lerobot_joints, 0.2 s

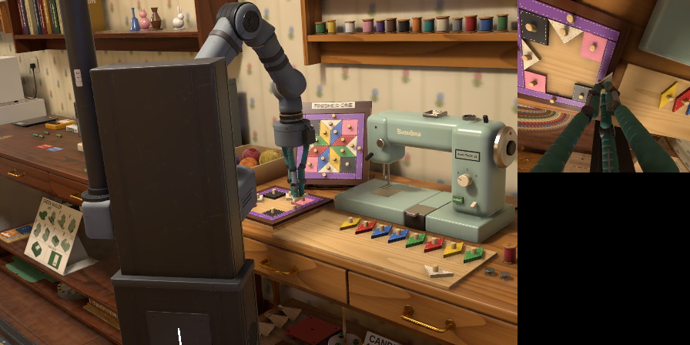R joints -38 72 41 107 -10 37 111, 489 -109 833, 0 -1 -100, 45 -89 0, 10. Torso joints 735. Base. Camera -1140 -461 1376, 93 26 -28, 25 -97 -8
{"j1.pos": -37.8, "j2.pos": 71.6, "j3.pos": 40.7, "j4.pos": 107.4, "j5.pos": -10.1, "j6.pos": 36.9, "j7.pos": 110.5, "grip.pos": 8, "t1.pos": 735.3, "forward.pos": 0.0, "left.pos": 0.0, "turn_left.pos": 0.0}

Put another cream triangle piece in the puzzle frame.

{"j1.pos": -39.4, "j2.pos": 69.8, "j3.pos": 42.2, "j4.pos": 105.1, "j5.pos": -9.6, "j6.pos": 37.7, "j7.pos": 119.7, "grip.pos": 1, "t1.pos": 735.3, "forward.pos": 0.1, "left.pos": 0.2, "turn_left.pos": 0.0}
